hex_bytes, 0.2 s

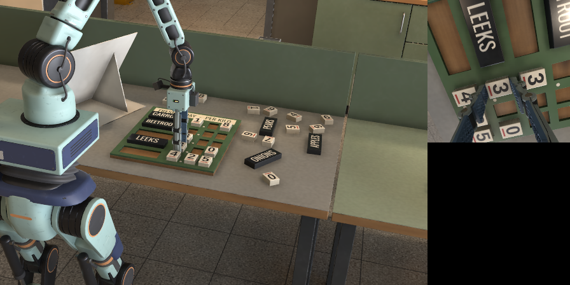R -56 810 1614, 2 100 0, 25 0 97, 46. Base. Camera 850, 3 45 89, 100 -6 0

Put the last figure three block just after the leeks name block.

800800800800800800952800800800
